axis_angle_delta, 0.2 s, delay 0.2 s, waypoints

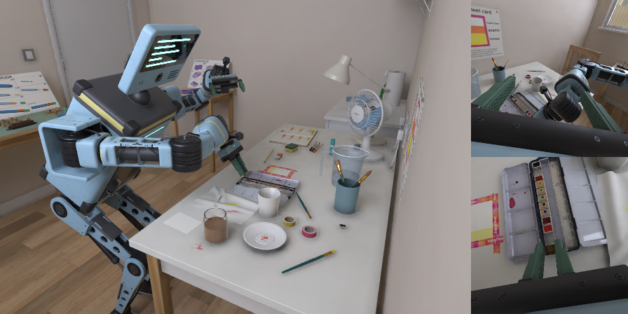R 515 110 47, 55 -9 -83, -15 -99 0, 18. L 418 236 342, 48 -86 -19, -88 -48 -6, 110. Base. Camera 809 -936 573, -27 88 -39, 96 29 -1

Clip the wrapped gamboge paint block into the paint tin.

right position: 1.1 -0.1 -0.3; rotation: 0.97 -0.13 -0.19 5.2; gripper: 1.6
left position: -0.1 0.0 0.0; rotation: 0.07 0.12 0.99 0.1
base: 0.0 0.0 0.0
